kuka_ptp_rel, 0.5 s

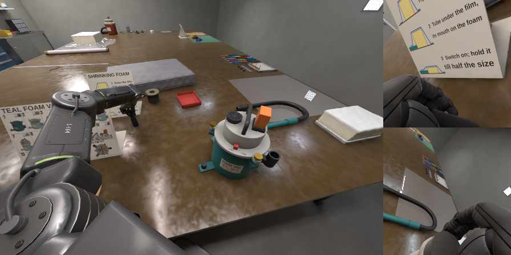R joints 122 71 -89 98 89 -69 19, 544 -343 422, 26 5 -96, 94 19 26, 36, tips 12 13 104, 20 61 105, 5 62 105, -9 36 47, -18 35 42. L joints 95 62 -122 53 70 -66 92, 515 658 86, 0 0 -100, 0 -100 0, 18, tips 13 -22 104, 21 -53 105, 5 -54 106, -8 -34 52, -17 -33 47. Torso joints 753. Base. Head 28 43. Camera 127 39 569, 65 34 -68, 46 -89 0

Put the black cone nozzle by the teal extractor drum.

R: PTP_REL {A1 0.02, A2 0.06, A3 0.01, A4 0.06, A5 0.01, A6 -0.01, A7 0.00}
R: GRIP(20.6)
L: PTP_REL {A1 2.85, A2 1.26, A3 0.38, A4 2.31, A5 -1.19, A6 -2.36, A7 -0.87}
L: GRIP(3.5)
L: SET_ring({ring_x 0.2, ring_y -0.3, ring_z -2.8})
L: SET_little({little_x -0.6, little_y -0.1, little_z -2.9})
